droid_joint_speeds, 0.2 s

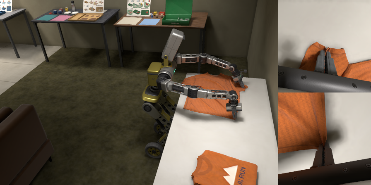R joints 97 27 -108 41 103 -73 -77, 649 -296 810, 20 0 -98, 98 0 20, 3. L joints 88 20 -97 42 93 -48 3, 722 173 798, 55 -20 -81, -34 -94 0, 4. Torso joints 259. Base. Camera 477 -1894 2133, -29 77 -57, 95 30 -9

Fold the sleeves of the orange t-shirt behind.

[0.02, -0.09, 0.03, -0.21, 0.07, -0.21, -0.12, 1.00, 0.27, 0.10, -0.29, 0.27, 0.04, 0.12, 0.34, 1.00, -0.005, 0.000, 0.000, 0.00]
